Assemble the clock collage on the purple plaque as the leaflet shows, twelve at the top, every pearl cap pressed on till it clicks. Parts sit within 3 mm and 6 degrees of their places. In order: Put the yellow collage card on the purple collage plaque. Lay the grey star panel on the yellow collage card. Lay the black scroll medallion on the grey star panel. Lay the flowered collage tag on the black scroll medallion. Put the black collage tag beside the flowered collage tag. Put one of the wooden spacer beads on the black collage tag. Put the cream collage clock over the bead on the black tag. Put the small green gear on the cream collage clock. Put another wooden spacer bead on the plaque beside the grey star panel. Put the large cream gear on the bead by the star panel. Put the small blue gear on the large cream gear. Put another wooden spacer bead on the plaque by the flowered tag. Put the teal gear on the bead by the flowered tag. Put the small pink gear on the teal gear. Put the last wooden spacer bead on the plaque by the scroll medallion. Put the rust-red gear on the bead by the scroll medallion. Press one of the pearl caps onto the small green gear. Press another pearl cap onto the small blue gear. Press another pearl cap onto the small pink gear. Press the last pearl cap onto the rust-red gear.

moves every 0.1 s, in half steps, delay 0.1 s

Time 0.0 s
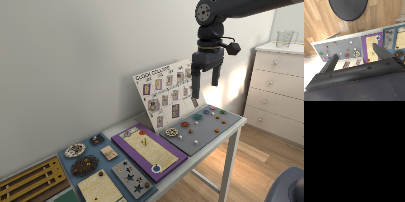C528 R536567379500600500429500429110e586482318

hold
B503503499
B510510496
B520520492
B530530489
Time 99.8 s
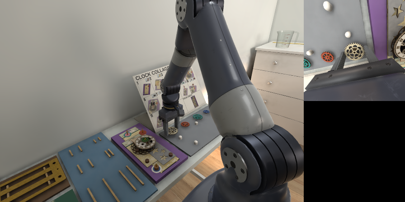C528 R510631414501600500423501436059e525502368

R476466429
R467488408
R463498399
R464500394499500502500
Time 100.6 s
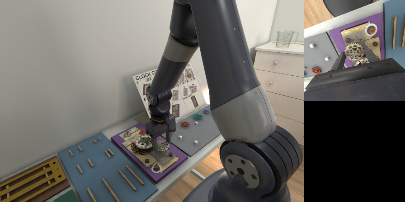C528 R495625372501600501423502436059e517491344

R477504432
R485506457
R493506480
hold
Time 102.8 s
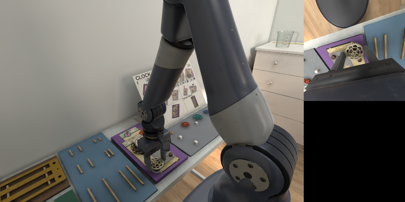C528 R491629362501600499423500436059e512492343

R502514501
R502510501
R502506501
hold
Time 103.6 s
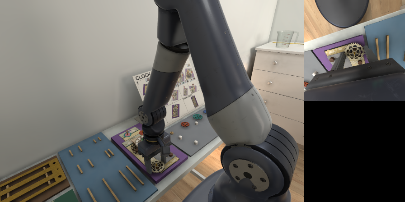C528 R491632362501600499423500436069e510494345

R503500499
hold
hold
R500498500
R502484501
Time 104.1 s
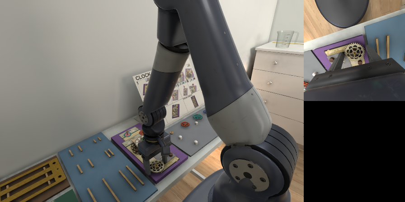C528 R492632362501600499423500436070e510494345

R506470506
R520462525
R537466549
R553480569
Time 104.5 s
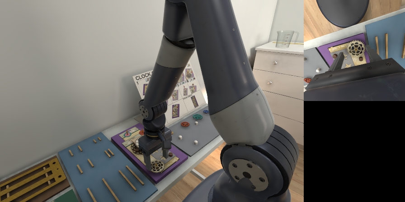C528 R494626365500600499423500436070e518490342

R563496584
R567504589
R567504589
R567504589
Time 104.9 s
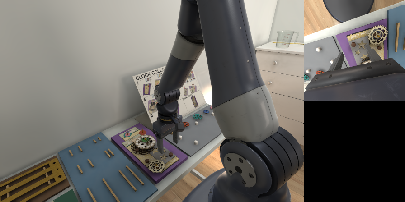C528 R507625383500600498423499436070e526492352

R568504587
R568506587
R569506590
R567504589
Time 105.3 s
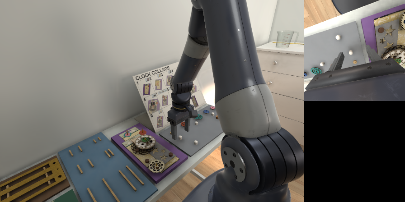C528 R524626405500600498423499436070e533496362

R565504588
R563504587
R565504588
R568504587
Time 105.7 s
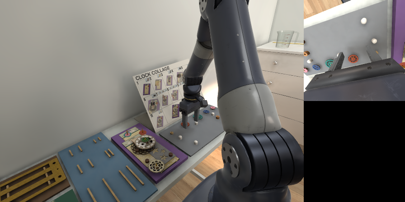C528 R536626422500600498423499436070e541503373

R564504585503500499500
R564504585
R564504585
R561502583501500498500
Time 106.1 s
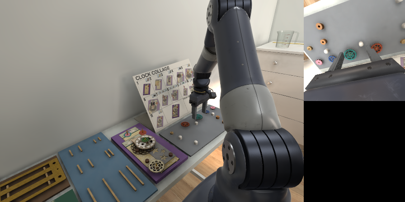C528 R551627442500600499423499436070e548513382

R558502577
R543502554
R527502534
R512500516
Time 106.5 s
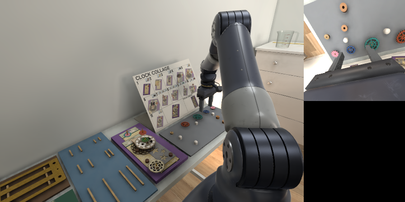C528 R562628456500600499423499436070e553523389

hold
hold
hold
hold
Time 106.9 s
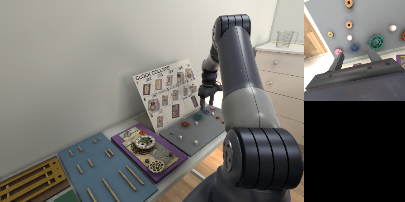C528 R562628458501600499423500436070e553523389

hold
R499496497
R498496496
hold
hold
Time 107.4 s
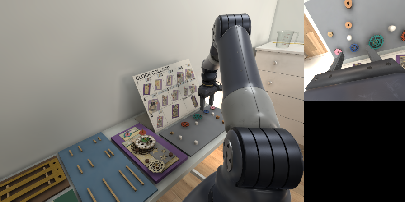C528 R562628458501600499423500436070e553523389

hold
R501498498500500500476
hold
hold
hold
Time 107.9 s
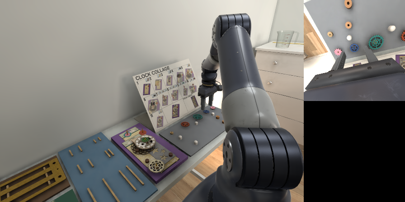C528 R562628458501600499423500436049e553523389

hold
hold
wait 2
R501508498
R499518497
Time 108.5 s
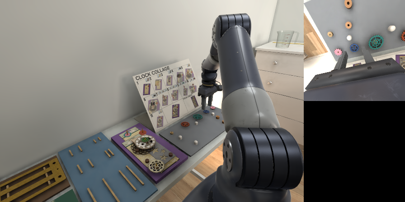C528 R562629458501600499423500436046e553523389

R499526497
R499526497
R501520498
R501514498
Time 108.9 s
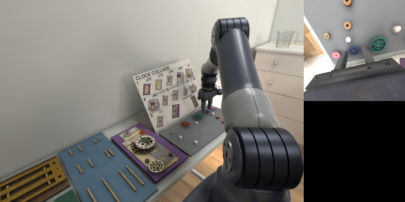C528 R562635457501600499423500436046e554526391

hold
hold
hold
R499498497500500500460
R499498497500500500460
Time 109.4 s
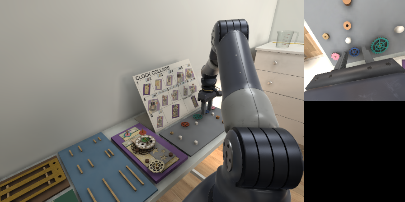C528 R562635457501600499423500436046e554526391

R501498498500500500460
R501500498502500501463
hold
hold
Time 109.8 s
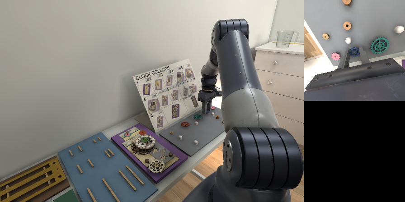C528 R562635457500600500423500436032e554526391

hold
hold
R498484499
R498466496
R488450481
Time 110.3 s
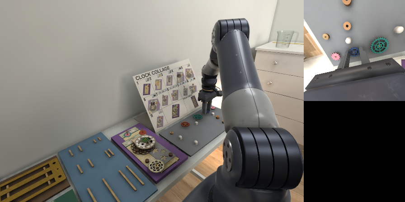C528 R562632457500600500423500436031e553524390

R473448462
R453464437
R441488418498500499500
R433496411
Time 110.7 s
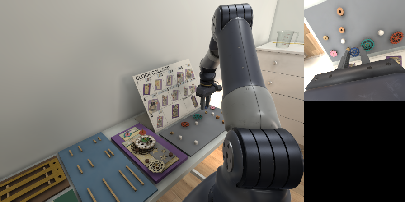C528 R555625447500600500423500436032e548512381

R432498409
R432500409
R435498412
R434498410
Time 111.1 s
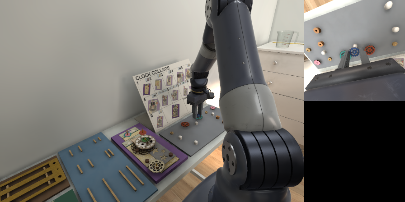C528 R538625425501600500423501436031e540502371

R434498410
R433500411
R432500409
R432498409
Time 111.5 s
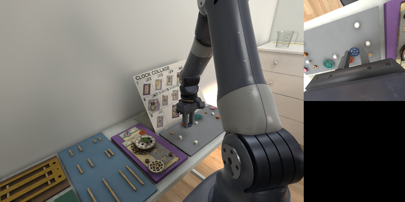C528 R525625407501600500423501436031e533496361

R433498411
R432500409
R432500409499500502500
R434498410
